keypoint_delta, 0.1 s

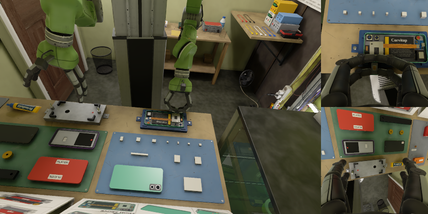R -290 347 405, -32 94 -10, -95 -31 5, 126, tips 18 -74 147, 18 74 147, -18 74 147, -18 -74 147. L 106 529 499, -3 88 -48, -100 -1 6, 0, tips 18 9 130, 18 -4 130, -18 -13 131, -18 14 131. Base. Camera 550, 5 71 70, 100 -7 0

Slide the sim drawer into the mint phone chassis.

R500500500t500500500i500500500m500500500r500500500 L500500497495502502504502501t500499499i500503498m500504498r500496498 B500500500
